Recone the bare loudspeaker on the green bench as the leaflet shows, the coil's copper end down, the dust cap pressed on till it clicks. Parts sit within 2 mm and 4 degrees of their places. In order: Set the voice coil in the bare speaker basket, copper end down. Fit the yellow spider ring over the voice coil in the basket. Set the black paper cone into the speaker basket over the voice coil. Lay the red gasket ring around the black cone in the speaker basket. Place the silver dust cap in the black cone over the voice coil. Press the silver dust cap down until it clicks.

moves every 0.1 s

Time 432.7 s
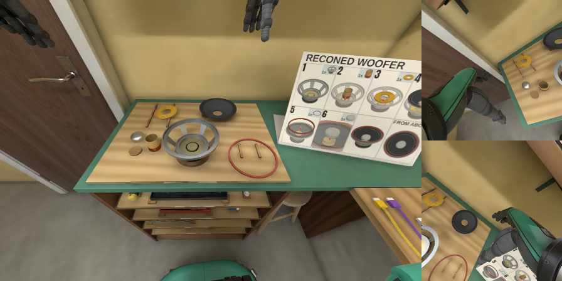C546 R526513353500600501488499599096t515488623i521606624m504606625r487607622l472604602e592509290 L420518321500600500511500401096t515512623i521394624m504394625r487393622l472396602e379518242

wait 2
Li501500500r500511501l500502501
Li502500500m501500500r500542494l502524507
Lm502500500r502564467l506554496
Li502500500r503552448l507562468
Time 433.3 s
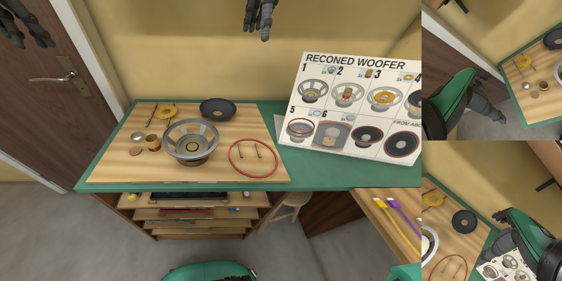C546 R526513353500600501488499599096t515488623i521606624m504606625r487607622l472604602e592509290 L420518321500600500511500401096t515512623i522395624m504394625r487421621l473409608e379518242

Lr502525453l504539454
Lr501504475l501512464
Ll500500483
Li500502501r500500497l501500495
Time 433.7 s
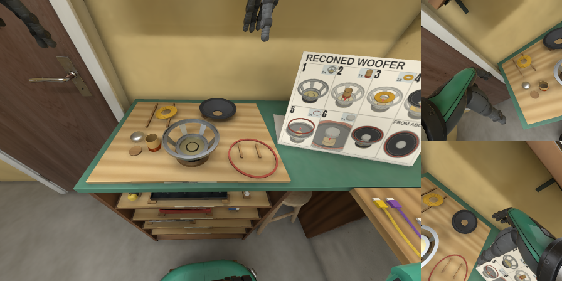C546 R526513353500600501488499599096t515488623i521606624m504606625r487607622l472604602e592509290 L420518321500600500511500401096t515512623i524395624m506394625r490460568l478461563e379518242

L503504500500502500500t500494501i500509501m500506500l501500497
L507511502500504500500t500489501i500514501m500512500
L513522504500507500500t500488501i500512500m500512500
L519531505500511500500t500487500i500510499m500512500
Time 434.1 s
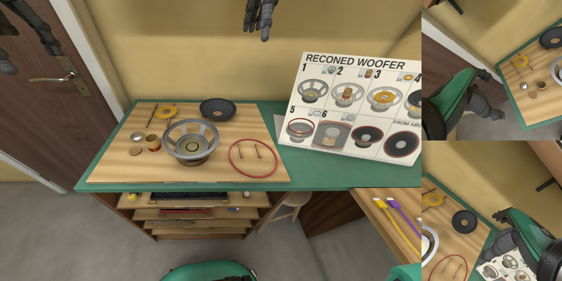C546 R526513353500600501488499599096t515488623i521606624m504606625r487607622l472604602e592509290 L422521321500600500507500400085t515504624i524406626m506402625r490460566l479461560e378520242

L523537506500513500500t500487500i500511500m500512500
L525539507500514500500t500488500i500505500m500512500
L525540507500514500500t500494500i500506500m500505500
L525540506500514500500t499500500i500501500
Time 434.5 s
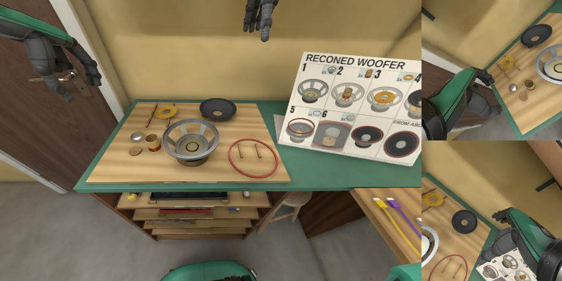C546 R526513353500600501488499599096t515488623i521606624m504606625r487607622l472604602e592509290 L433538324500600500486500401057t515489624i524417625m506417625r490460566l479461560e378525242

L525539506501514500500t500492500i500506500m500503500r500499499l500500499e501508504
L525539507501514500500t500498500i500501500m500503500r500499500e501509505
L525539507501514500500t501491499i500505499m500505499r500500499e502508507
L525540506500514500500t500502500i500499500m501500500r500500501
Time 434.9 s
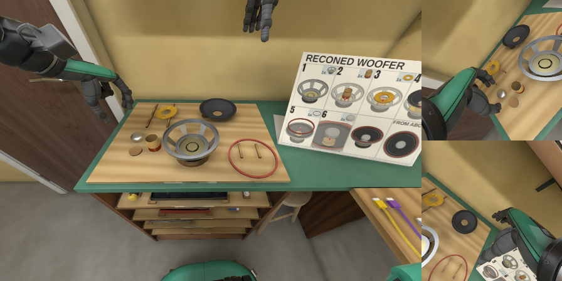C546 R526513353500600501488499599096t515488623i521606624m504606625r487607622l472604602e592509290 L442553327499600500468500405050t515485624i524420625m506419625r490460566l478461559e378529245

L524540506500514500500
L524539506500514500500
L520533506501512500500
L516525504501509500500
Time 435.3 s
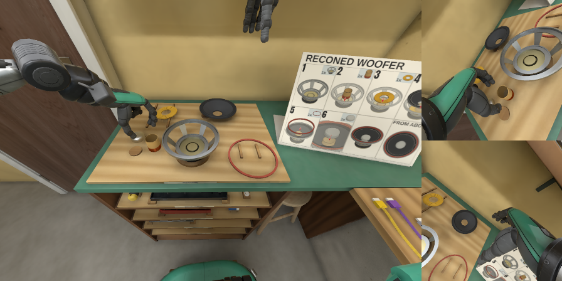C546 R526513353500600501488499599096t515488623i521606624m504606625r487607622l472604602e592509290 L453571329499600500448500414052t515487624i524420625m507419625r490460566l478461559e381534250

R500499499 L509514502500505500500
L504505500
hold
hold
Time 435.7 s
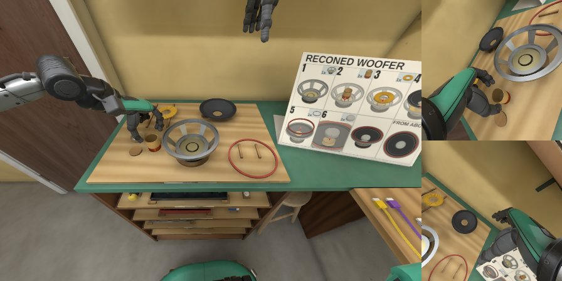C546 R526513353500600501488499599096t515488623i521606624m504606625r487607622l472604602e592509290 L456574330499600500444500417052t515487624i524420625m507419625r490460566l478461559e381535252

hold
L499504500
L499508500501500499500
L499512500
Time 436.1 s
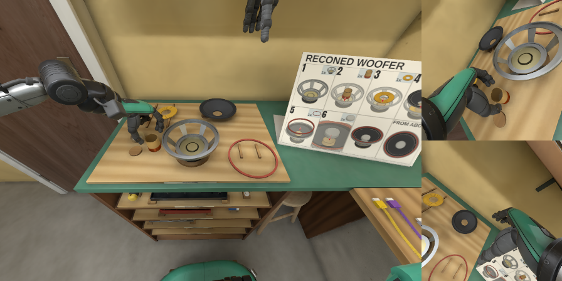C546 R526513353500600501488499599096t515488623i521606624m504606625r487607622l472604602e592509290 L456577330500600501444501417052t515487624i524420625m507419625r490460566l478461559e381536252

L499512499
L500512500
L500510500
hold
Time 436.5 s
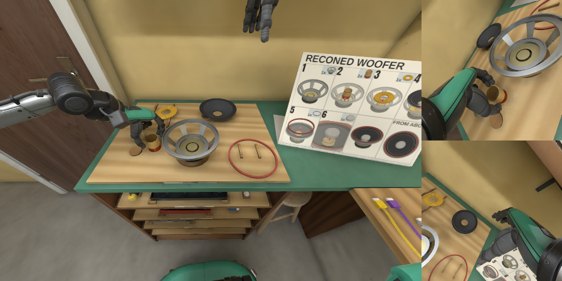C546 R526513353500600501488499599096t515488623i521606624m504606625r487607622l472604602e592509290 L456581330500600501444501417052t515487624i524420625m507419625r490460566l478461559e381537251

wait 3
L500500500
hold
hold
Lt500495500i500505500m500505500
hold
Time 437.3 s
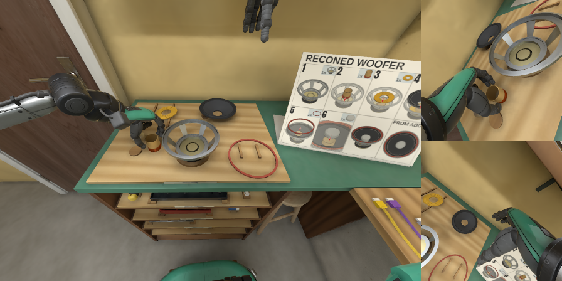C546 R526513353500600501488499599096t515488623i521606624m504606625r487607622l472604602e592509290 L455581330500600501445501417048t515485624i524422625m507421625r490460566l478461559e381537251

Lt500495500i500505500m500505500
Lt500496500i500505500m500505500
Lt500496500i500505500m500505500
Lt500496500i500505500m500505500
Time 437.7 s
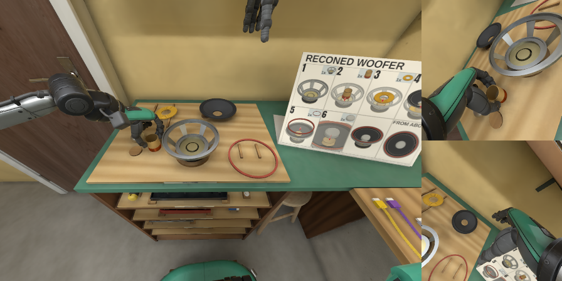C546 R526513353500600501488499599096t515488623i521606624m504606625r487607622l472604602e592509290 L455581330500600501445501417039t515481624i524427625m507427625r490460566l478461559e381537251

Lt500501500i500501500m500505500
Lt500501500m500505500
Lt500495499i500502499m499501499r500500499
Lt501488498i499505499m499502499r500500497l501500498
Lt501487498
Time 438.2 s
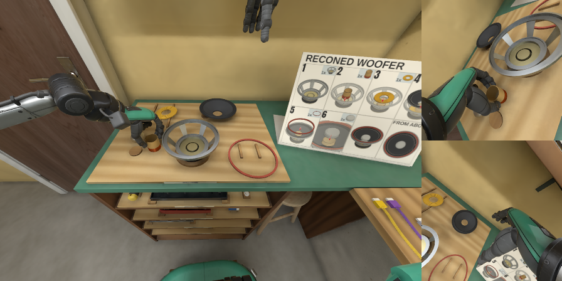C546 R526513353500600501488499599096t515488623i521606624m504606625r487607622l472604602e592509290 L456581330500600501445501417037t515481624i524429625m506430625r490460566l478461559e381537251

Lt501490499m500503499r500500497l501499497
Li500506499m500504499r500500497
Lr500500497l501500498
Lr500500497l500500498
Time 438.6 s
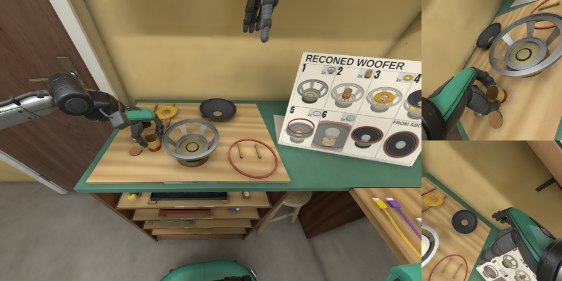C546 R526513353500600501488499599096t515488623i521606624m504606625r487607622l472604602e592509290 L456581330500600501445501417035t515479625i524429625m506429625r490460562l479460556e381537251

hold
Lt500490498i499506499r500500497l500500498
Ll500499498
Lt501489498m500505499r500499497l500499498
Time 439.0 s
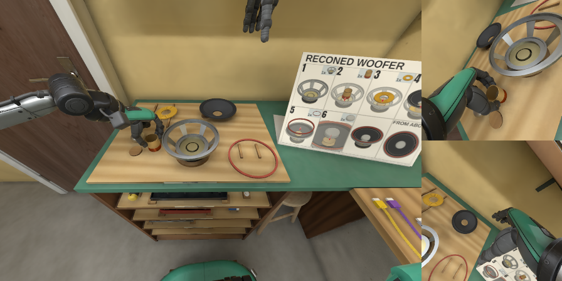C546 R526513353500600501488499599096t515488623i521606624m504606625r487607622l472604602e592509290 L456581330500600501445501417035t514479624i524429625m506429625r490460558l479460553e381537251

L500496499l500499498
L500489499i499507499m500505498
L503478500t501488498r500499499l500499499
L507468499e503487507
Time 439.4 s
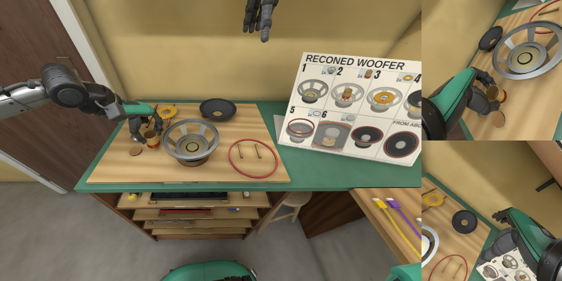C546 R526513353500600501488499599096t515488623i521606624m504606625r487607622l472604602e592509290 L456575330500600501445501417035t515479624i524429626m506430625r490459557l478459551e381536251

L512459498
L515454497r499498499
L524460497t501487497
L537477495
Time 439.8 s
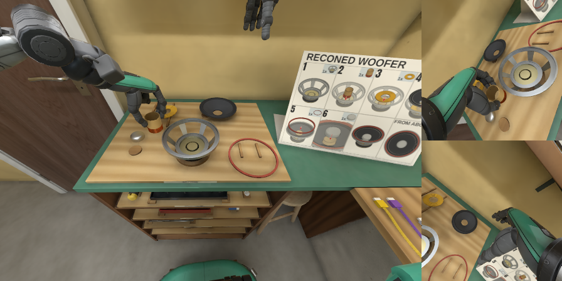C546 R526512353500600501488499599096t515488623i521606624m504606625r487607622l472604602e592508290 L464558329500600501444501417035t514479624i524429626m506430625r490457556l478458551e384529256

L546496494499500500500
L548511494e520497526
L543521494500501500500e520500523
L537525494
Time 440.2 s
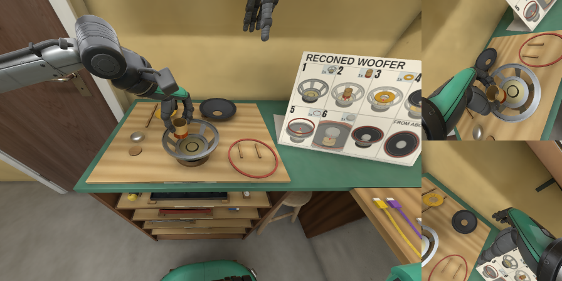C546 R526513353500600501488499599096t515488623i521606624m504606625r487607622l472604602e591508289 L481563326500600500444500417035t514479624i524429626m506429625r490457556l478458551e392528267

L527525495
L516520497
L507513499
hold
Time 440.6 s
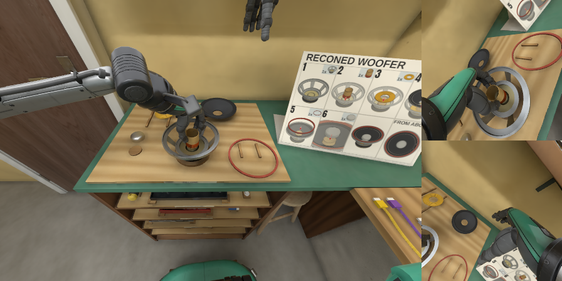C546 R526512353500600501488499599096t515488623i521606624m504606625r487607622l472604602e592508289 L489571325500600500444500417035t514479624i524429626m506429625r490457556l478458551e397531272

L500501500t502488498i498508498
hold
hold
hold
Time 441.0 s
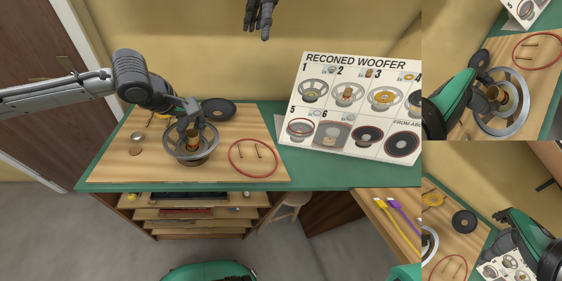C546 R526512353500600501488499599096t515488623i521606624m504606625r487607622l472604602e592508290 L489571325500600501444501417035t515479624i523429625m506430625r490457556l478458551e397532272

L499500499499500499500
L497502499499500497500
L496504499498500496500
L497504499499500497500
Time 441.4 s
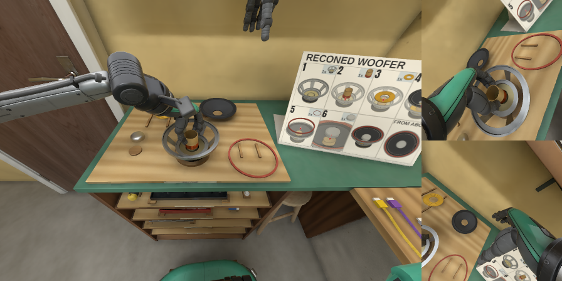C546 R526512353500600501488499599096t515488623i521606624m504606625r487607622l472604602e592508290 L488572325503600499444501417035t515479624i523429625m506430625r490457556l478458551e395533270

L499504499
L500504499
L500505499
L500505500
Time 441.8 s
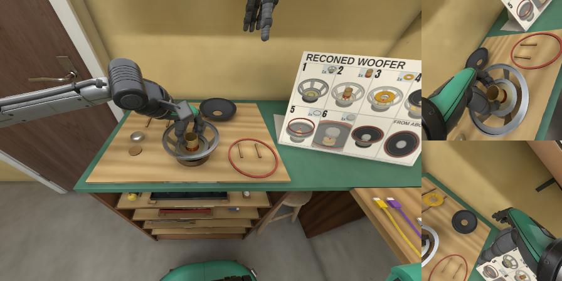C546 R526512353500600501488499599096t515488623i521606624m504606625r487607622l472604602e592508290 L488575325505600499444502417035t515479624i523429625m506430625r490457556l478458551e394534270

L500505500t500487497
L500505500
L500505499
L500506499
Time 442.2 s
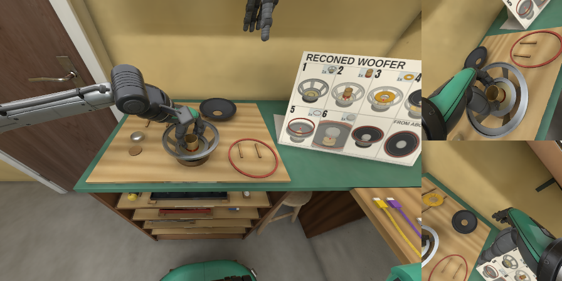C546 R526512353500600501488499599096t515488623i521606624m504606625r487607622l472604602e592508289 L488577325505600499444502417035t514479624i523429625m506430625r490457556l478458551e394535270

L500505500
L500503500
hold
hold
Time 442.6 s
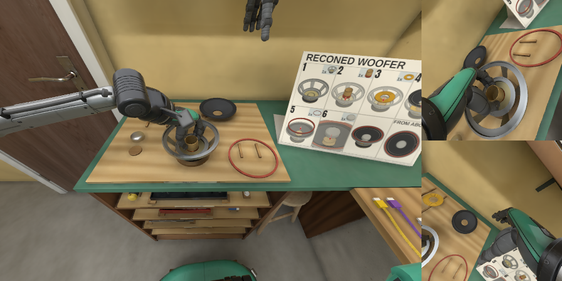C546 R526512353500600501488499599096t515488623i521606624m504606625r487607622l472604602e592508290 L488578325505600499444502417035t514479624i523429625m506430625r490457556l478458551e394536270

hold
Lt501493499i500504499m500503499
Lt500499500i500501500m500501500
Lt500501500i500499500m500499500
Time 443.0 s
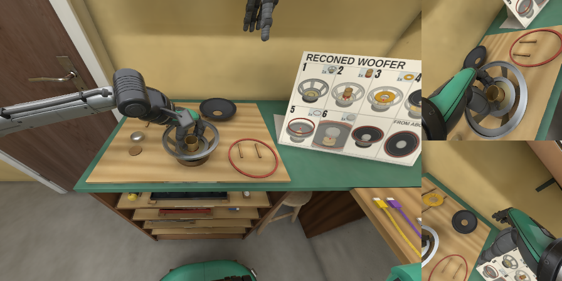C546 R526512353500600501488499599096t515488623i521606624m504606625r487607622l472604602e592508290 L488578325505600499444502417036t514480624i524429625m506429625r490457556l478458551e394536270

Lt500501500i500498500m500498500
Lt500502500i500498500m500497500
Lt500502500i500497500m500497500
Lt500504500i499496500m500496500
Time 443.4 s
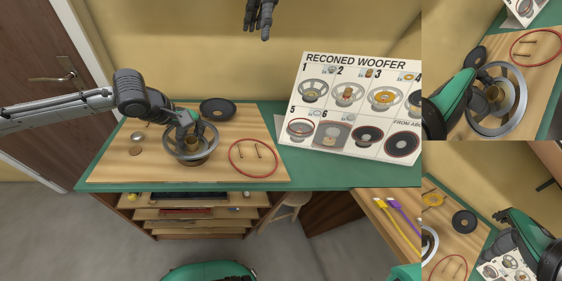C546 R526512353500600501488499599096t515488623i521606624m504606625r487607622l472604602e592508290 L488578325505600499444502417041t514482624i524426625m506426625r490457556l478458551e394536270

Lt500503500i500496500r500502502l500501502
Lt501502500m500497500r500501504l501502503
Lr500502507l501502506
Lt501500500l500500504
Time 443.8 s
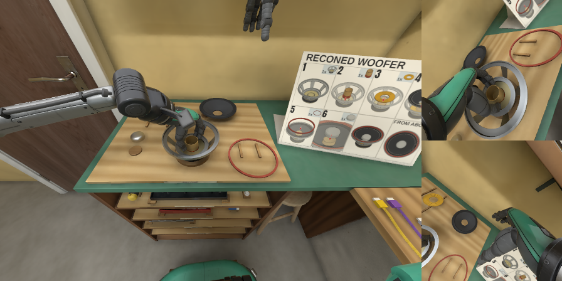C546 R526512353500600501488499599096t515488623i521606624m504606625r487607622l472604602e592508290 L488578325505600499444502417047t514484624i523422625m506422625r490459561l479460555e394536270

Lr500500504l500501503
Lr500500502l500500502
Lr500500502
Lr500500502l501500502
L500496500t500505500i500495500m500495500r500500502
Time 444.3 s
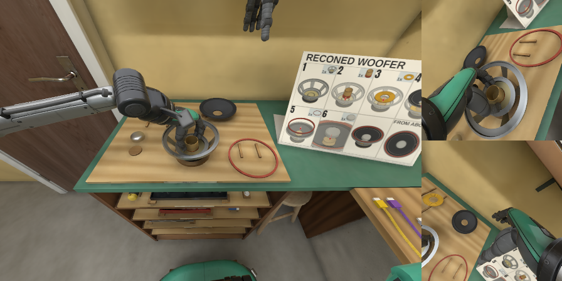C546 R526512353500600501488499599096t515488623i521606624m504606625r487607622l472604602e592508290 L488578325505600499444502417047t515485624i524422625m506422625r490459565l479460559e394536270

L500488500t500511500i500489500m500489500r500501501
L497478504500499499500t500516500i500484500m500484500r500501501
L492471512499496499500t500518500i500483500m500482500e500486500
L484473524499492499500t501517499i500484499m500482500e502486501
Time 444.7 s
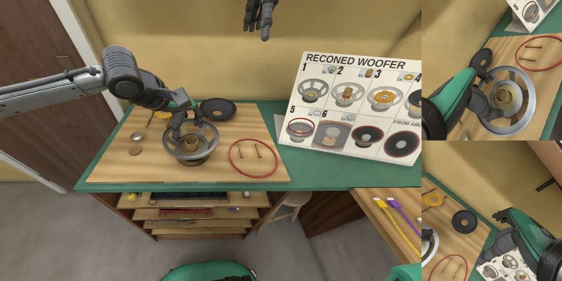C546 R526512353500600501488499599096t515488623i521606624m504606625r487607622l472604602e592508290 L486569328506600498447501415084t515503624i524403626m506404625r490460566l479461559e394533270

L476481537500488499500t501512499i500489499m500487500e503492502
L470492545500486498500i500494499e502498502
L468499548499485498500e504500504
L468506548499485498500t500501500i500499500
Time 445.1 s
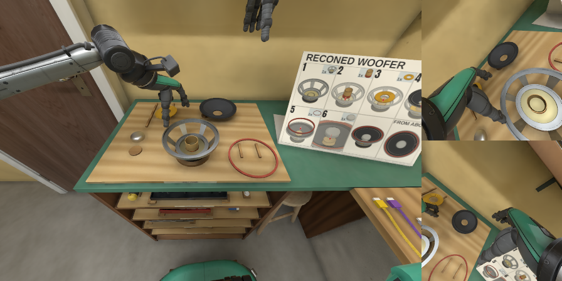C546 R526513353500600501488499599096t515488623i521606624m504606625r487607622l472604602e592509290 L474566347509600498465501406096t515512623i524395624m506394625r490460566l479461559e396531271

L470514545500485499500
L471522543500485499500
L472525543501486499500
L472526543501486499500
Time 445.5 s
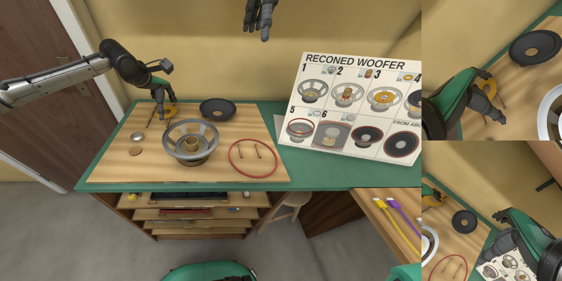C546 R526513353500600501488499599096t515488623i521606624m504606625r487607622l472604602e592509290 L462575365511599499485501401096t515512623i524395625m506394625r490460566l479461559e399534274

L474525541501487499500e515507511
L478522534500489499500e515505511
L484516524501492499500
L490511514501495500500
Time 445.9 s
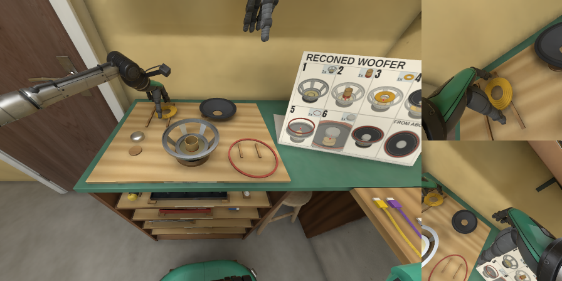C546 R526513353500600501488499599096t515488623i521606624m504606625r487607622l472604602e592508289 L454583378513599500499500400096t515512623i524395625m506394625r490460566l479461559e405537279

hold
hold
L501500499
hold
hold
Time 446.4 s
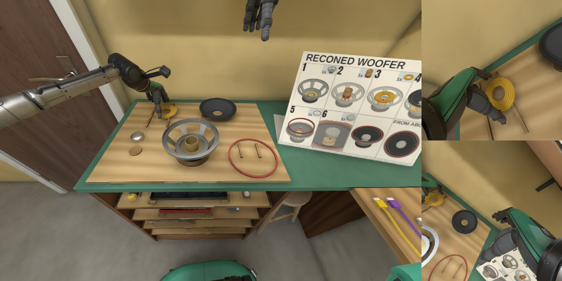C546 R526512353500600501488499599096t515488623i521606624m504606625r487607622l472604602e592508290 L453583379512599501500501400096t515512623i524395625m506394625r490460566l479461559e406537279

hold
Lm500501500
Li498499499m499512501
Li495499499m499543488
Li493498499m499558464
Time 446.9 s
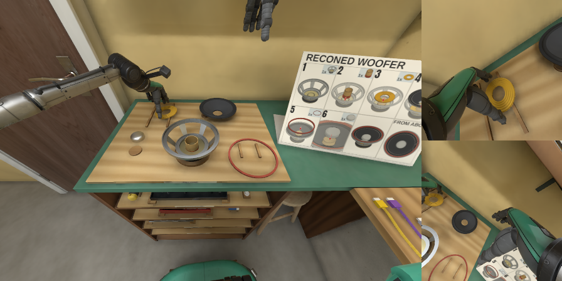C546 R526512353500600501488499599096t515488623i521606624m504606625r487607622l472604602e592508290 L453584379512599501500501400096t515512623i522397625m506401626r490460566l479461559e406537279

Li494497498m501545454
Lm501521464
Lm501505485
Lm500502493
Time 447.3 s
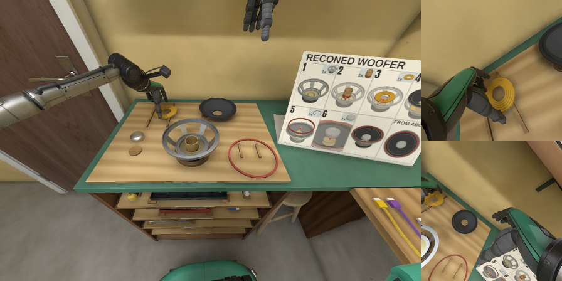C546 R526512353500600501488499599096t515488623i521606624m504606625r487607622l472604602e592508290 L453583379512599501500501400072t515512623i516395623m506456579r490460566l479461559e406537279

Lm500501495
Lm500500496
hold
hold
L500500500
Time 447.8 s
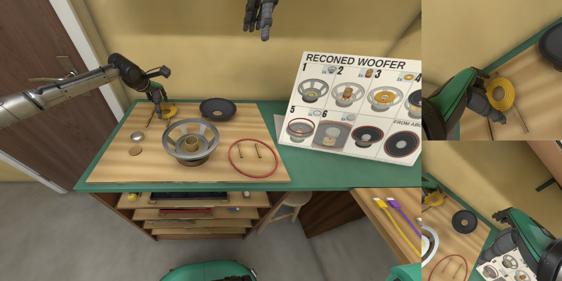C546 R526512353500600501488499599096t515488623i521606624m504606625r487607622l472604602e592508289 L453583379512599501500501400072t516512623i516395623m506456574r490460566l479461559e406537279

L502505502499499500500
L503511503
L504514502
L502513501
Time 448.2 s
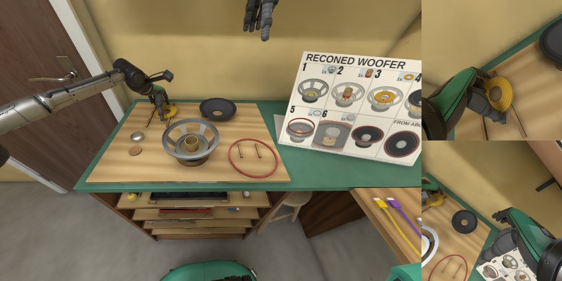C546 R526513353500600501488499599096t515488623i521606624m504606625r487607622l472604602e592508289 L454588380512599500501500400072t516512623i516395623m506456574r490460566l479461559e408539280

L501508499
hold
hold
L500501500
Lt499500500
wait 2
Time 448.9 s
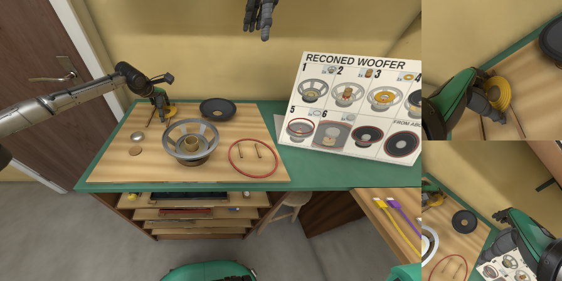C546 R526512353500600501488499599096t515488623i521606624m504606625r487607622l472604602e592508290 L454589380512599500501500400072t515512623i515394623m506456574r490460566l479461559e408540280

hold
Li499502501
Li499504501
Li500505502
Li500506502
Lt499498500i500509503
Lt500495502i500510502
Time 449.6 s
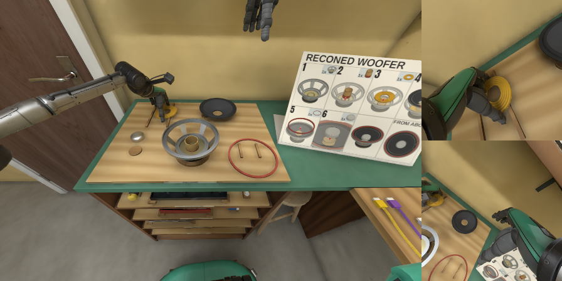C546 R526512353500600501488499599096t515488623i521606624m504606625r487607622l472604602e592508290 L454589380513599500501500400070t515512623i515398625m506456574r490460566l479461559e408540280

Li500507501
Lt500491501i500504500
Lt500492502i500502501r500500499
Lt500491502i500505502m500500497r500500497l500500498
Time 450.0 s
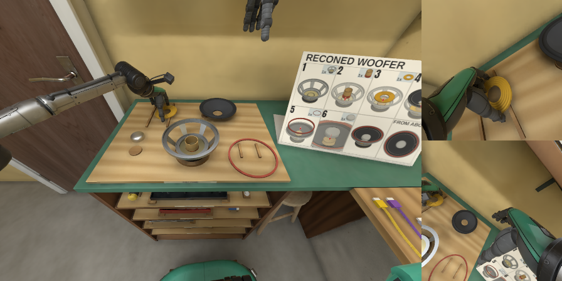C546 R526512353500600501488499599096t515488623i521606624m504606625r487607622l472604602e592508290 L454589380512599501501500400066t515509624i515400625m506456574r490460566l479461559e408540280

Li500507502
Lm500500497r500500497l500500497
Lm500500497r500500497
Lt500492501m500500497l501499498
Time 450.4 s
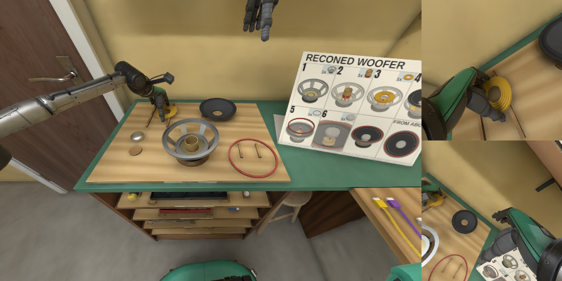C546 R526512353500600501488499599096t515488623i521606624m504606625r487607622l472604602e592508290 L454589380512599501501500400065t515509624i515401626m506456571r490460563l479461557e408540280

hold
Lm500500497r500499498l500499498
hold
hold
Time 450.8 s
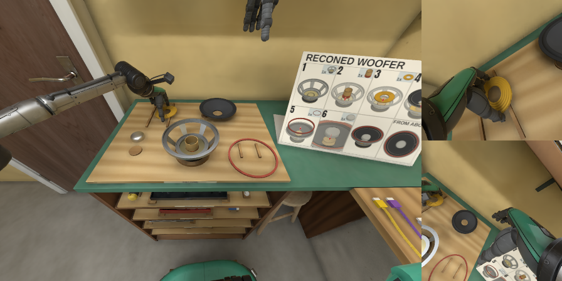C546 R526512353500600501488499599096t515488623i521606624m504606625r487607622l472604602e592508290 L454589380512599501501500400065t515508623i515401626m506456567r490459560l478459554e408540280

L500498500
L500492500
L503485495500503500500
L507480488500506500500
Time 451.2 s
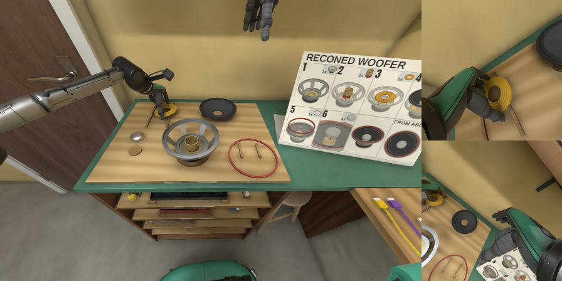C546 R526513353500600501488499599096t515488623i521606624m504606625r487607622l472604602e592508289 L455586379512599500499500400064t515508624i515401626m506456566r490459560l478459554e407539280

L512480480501510501500
L516481475501513501500e487491491
L517482473500515501500
L518482472500515501500
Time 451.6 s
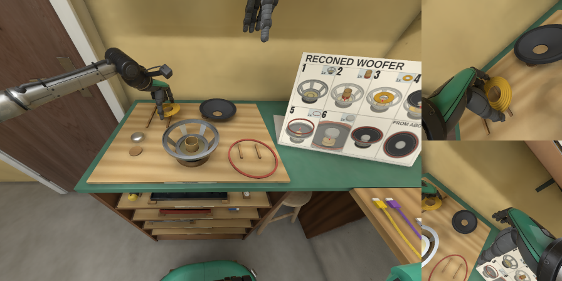C546 R526513353500600501488499599096t515488623i521606624m504606625r487607622l472604602e592509290 L461578370511599500482502402064t515508624i515401626m506456566r490459560l478459554e402536276

L518483471500515502500
L518482472501515502500
L518483472500515501500
L518484472500515501500
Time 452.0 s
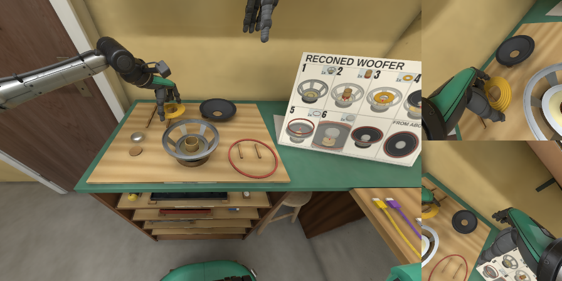C546 R526513353500600501488499599096t515488623i521606624m504606625r487607622l472604602e592509290 L469570357508600499459502409064t515508624i515401626m506456566r490459560l478459554e398534273

L518486471500516501500
L518489471500516501500e495494496
L518493472500515502500
L518496472500515502500
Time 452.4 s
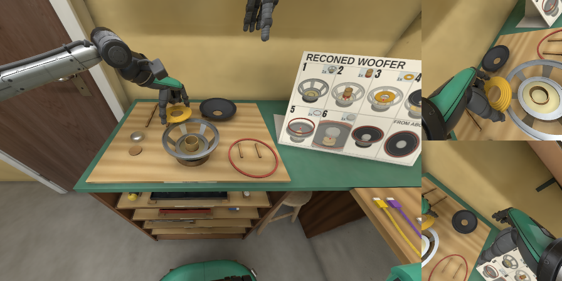C546 R526512353500600501488499599096t515488623i521606624m504606625r487607622l472604602e592508290 L476566344505600499440502420064t515508624i515401626m506456566r490459560l478459554e396532271

L518499472500515501500
L517502472501515501500
L518504471501515501500
L518506472500515502500
